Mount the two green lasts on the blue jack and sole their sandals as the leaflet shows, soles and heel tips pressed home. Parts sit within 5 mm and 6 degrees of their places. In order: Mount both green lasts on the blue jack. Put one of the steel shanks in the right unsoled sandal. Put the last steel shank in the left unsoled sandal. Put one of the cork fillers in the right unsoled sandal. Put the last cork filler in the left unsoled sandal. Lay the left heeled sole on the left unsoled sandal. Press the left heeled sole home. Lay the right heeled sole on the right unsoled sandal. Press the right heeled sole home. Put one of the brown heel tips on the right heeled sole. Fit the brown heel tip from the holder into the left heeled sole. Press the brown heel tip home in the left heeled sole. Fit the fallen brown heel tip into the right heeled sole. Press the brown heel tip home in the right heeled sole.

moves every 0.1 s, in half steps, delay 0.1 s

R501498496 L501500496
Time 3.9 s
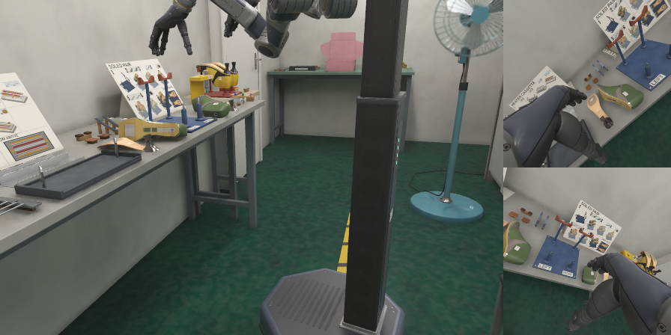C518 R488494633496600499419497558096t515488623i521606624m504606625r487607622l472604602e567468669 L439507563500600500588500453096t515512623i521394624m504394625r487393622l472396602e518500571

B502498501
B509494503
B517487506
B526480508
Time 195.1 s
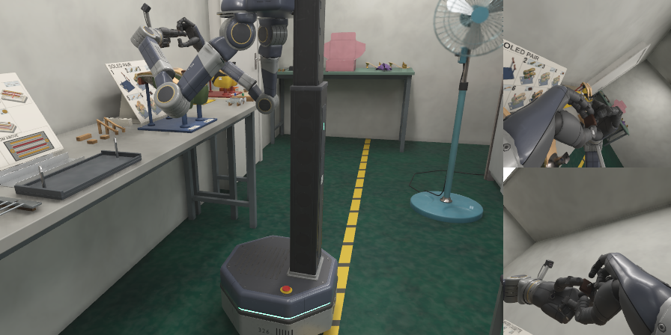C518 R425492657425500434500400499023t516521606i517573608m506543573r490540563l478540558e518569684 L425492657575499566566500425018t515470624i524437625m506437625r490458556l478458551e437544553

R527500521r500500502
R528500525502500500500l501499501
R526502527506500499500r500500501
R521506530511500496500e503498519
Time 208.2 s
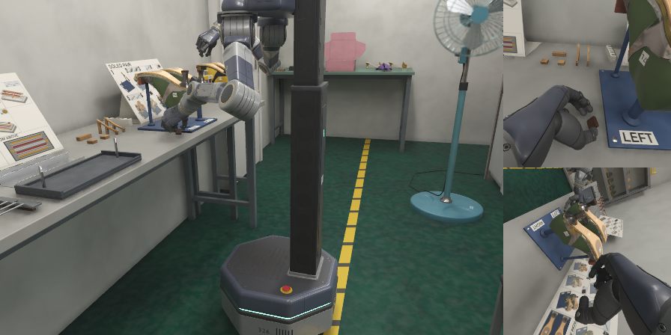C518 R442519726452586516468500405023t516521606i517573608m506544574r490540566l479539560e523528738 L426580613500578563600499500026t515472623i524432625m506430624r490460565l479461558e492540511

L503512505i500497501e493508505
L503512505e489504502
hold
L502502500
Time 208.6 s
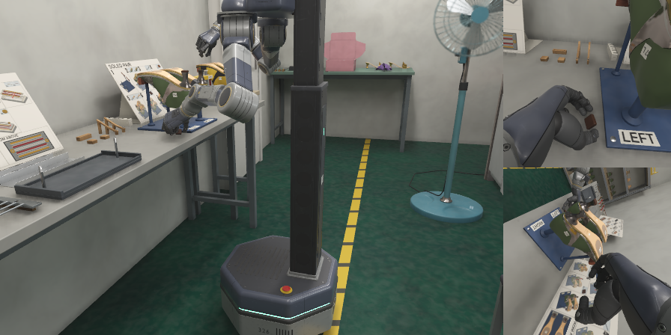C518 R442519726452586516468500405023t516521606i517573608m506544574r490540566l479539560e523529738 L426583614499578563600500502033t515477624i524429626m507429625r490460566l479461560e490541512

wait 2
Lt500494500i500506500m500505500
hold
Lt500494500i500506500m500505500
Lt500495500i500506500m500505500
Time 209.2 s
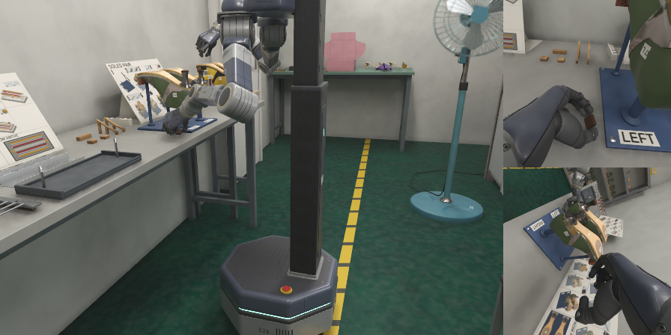C518 R442519726452586516468500405023t516521606i517573608m506544574r490540566l479539560e522529738 L426583614499578563600500502026t515473625i524433626m507432625r490460566l479461560e490542512

Lt500496500i500506500m499505500
Lt500501499i500501499m499505500
Lt500495498i499504498m499502499
Lt501488497i499506498m500503498r500500497l500500498
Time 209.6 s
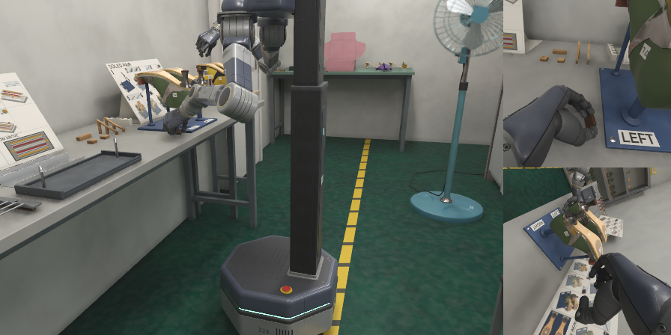C518 R442519726452586516468500405023t516521606i517573608m506544574r490540566l479539560e522529738 L426583614499578563600500502021t515472625i524437626m506435626r490460566l479461560e490542512

Lt501483496i499508498m500505498
L500502498r500500497l501500497
Li499509498m499506498r500500497
Lr500500497l501499498
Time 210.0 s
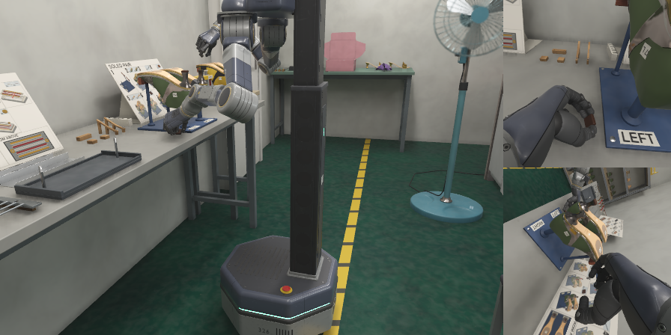C518 R442519726452586516468500405023t516521606i517573608m506544574r490540566l479539560e522529738 L426583614499578563600500502018t515470624i524437626m507435625r490460563l479461557e490542512

Lr500500497l500500498
hold
Lt502486496r500500497l500500498
L503498496
L501490496r500499498l500499498e489490494
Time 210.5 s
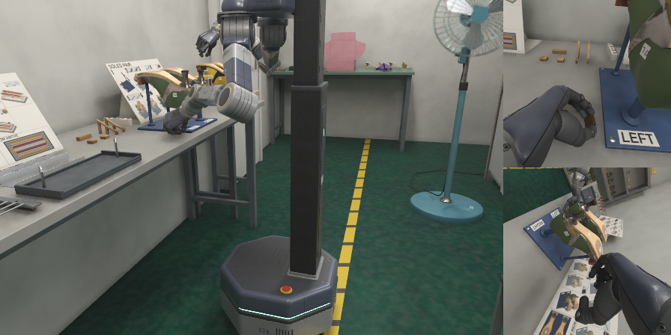C518 R442519726452586516468500405023t516521606i517573608m506544574r490540566l479539560e522529738 L426583614499578563600500502018t515470624i524437626m506435625r490460559l479460554e490542512

L499480494t502488497i498507498m500505499l500499498e476480486
L499474492t502490497i498506498m500504499r499499499e467470480
L498470489r499499499l500499499e463462477
L498466487l500499499e464454475
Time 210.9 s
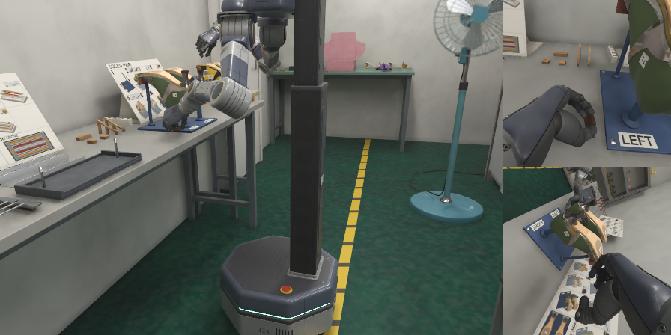C518 R442519726452586516468500405023t516521606i517573608m506544574r490540566l479539560e523529738 L426579613499578563600499502019t515470624i524437626m506435625r490459557l478459552e486538510

L498472489r500499499e473464481
L499486494e485482491
hold
hold
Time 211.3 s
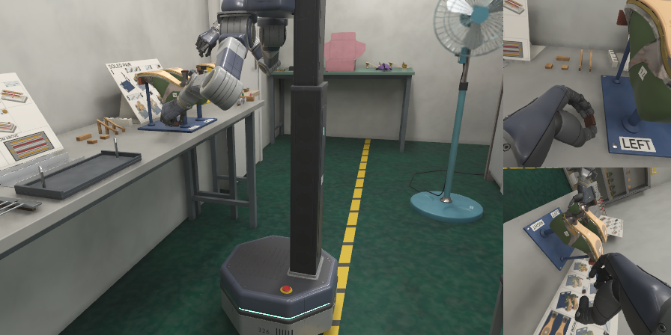C518 R442519726452586516468500405023t516521606i517573608m506544574r490540566l479539560e523529738 L425574611499578563600499502019t515470624i523437626m506436625r490458556l478458551e480530506

hold
hold
L502478498
L502456498
L502436502496502501500
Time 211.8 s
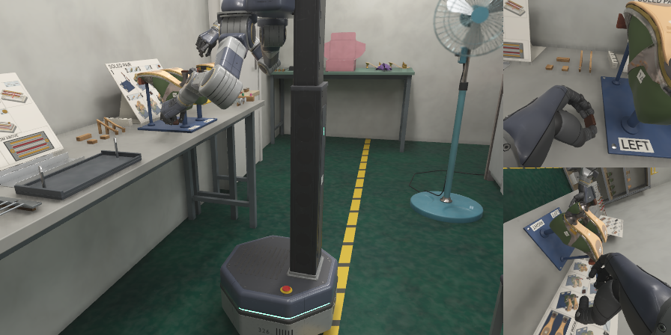C518 R442519726452586516468500405023t516521606i517573608m506544574r490540566l479539560e523529738 L425571611499578563600499502019t515470624i523437626m506436625r490458556l478458551e480530505

L501424504491504503500
L504414509485504503500e414456503
L506408513483506505500e394448522
L506404521481508505500t501489497i499507498r500499500e378440537
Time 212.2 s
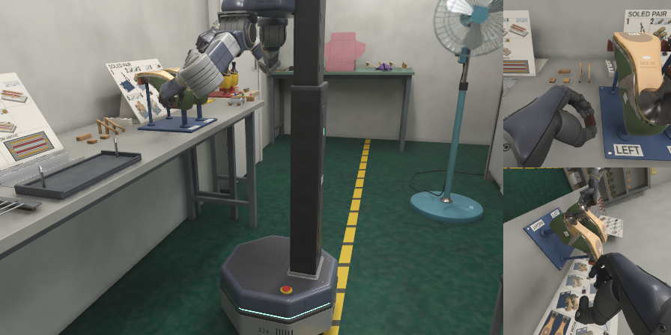C518 R442519725452586516468500405023t516521606i517573608m506544574r490540566l479539560e523529738 L426554612499583556600501499019t515470624i523437626m506436625r490458556l478458551e467522505

L510402526479508506500t501487497i499508498m500505498e366422557
L512402533477508506500t501486496i499509497m500506497e365406581
L515406541477508506500e379396598
Re502496498 L518410548477510506500e401392608
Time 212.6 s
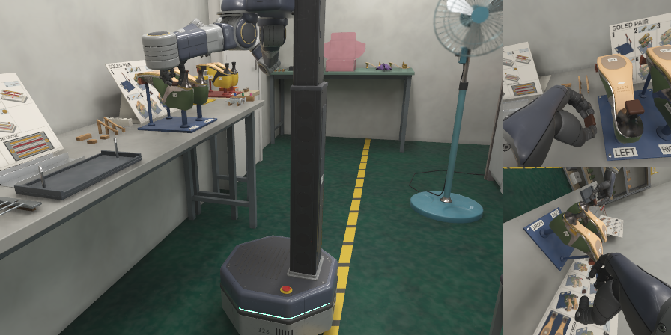C518 R442519725452586516468500405023t516521606i517573608m506544574r490540566l479539560e523528738 L427534618499591542600505493018t515470624i524438626m507436625r490457556l478458551e440505517

L521414555477510506500e424392618
L523420563479508504500e447398625
L526428570479508504500e465410628
L529442576477510506500e477430636
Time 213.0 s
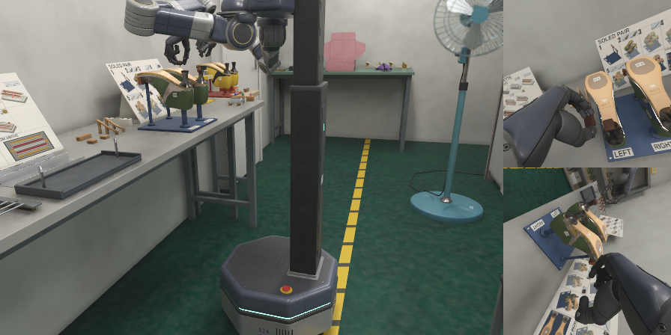C518 R442519726452586516468500405023t516521606i517573608m506544574r490540566l479539560e523528738 L431516630497597526599507485018t515470624i524438625m507436624r490457556l478458551e422481542

L532456583477510506500t502488497i499507498m499504499e489446638
L533476587479508506500t502490497i499506498m500503499e499468640
L535494590479508506500m500503499e508484638
L533512585479510504500
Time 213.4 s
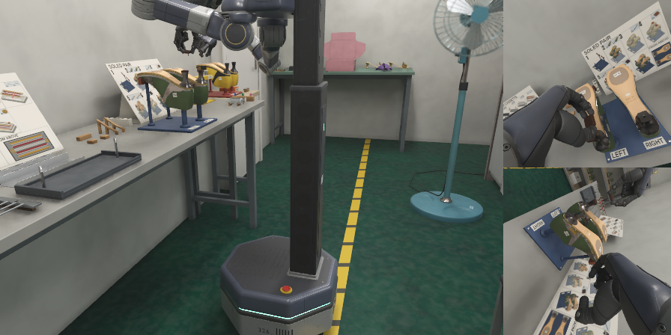C518 R442519726452586516468500405023t516521606i517573608m506544574r490540566l479539560e523528738 L438508648494599508597508478019t515470624i524437626m507436625r490457556l478458551e420469572

L532524581481508505500
L528536570483506505500t501488497i499507498m499504499
L524542559487506504500t501487497
L517542542491504503500t501485496i499508498m500505498
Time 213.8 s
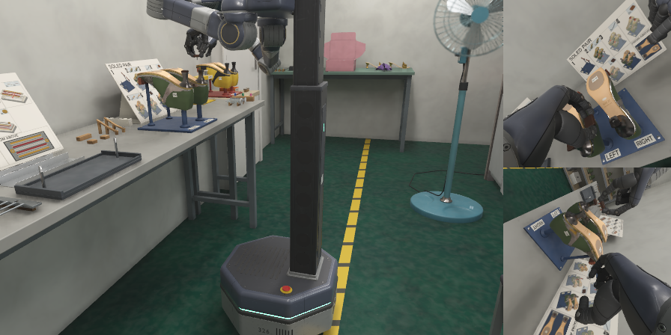C518 R442519726452586516468500405023t516521606i517573608m506544574r490540566l479539560e523528738 L444514665491599494596507471019t515470624i524437625m506436625r490457556l478458551e425468597

L510536524m500506498e511512530
L507522507t502488497i499508498m500505498
L504506499t502490498i499507498m500504499
hold
